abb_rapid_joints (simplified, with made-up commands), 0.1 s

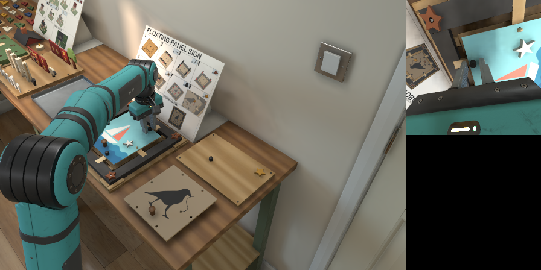R joints 33 16 92 0 72 -54, 682 -404 847, 0 0 -100, -35 94 0, 26. Base. Camera -246 -197 1642, 68 -31 -67, -41 -91 0
MoveAbsJ [33.1,15.5,92.5,0.2,71.9,-53.9], v10, fine, tool0;
g_MoveTo 25.9;
Set_base [0.0,0.0,0.0];

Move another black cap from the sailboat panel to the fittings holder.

MoveAbsJ [33.1,15.6,92.4,0.2,72.0,-53.9], v10, fine, tool0;
g_MoveTo 0.0;
Set_base [0.1,0.1,0.0];
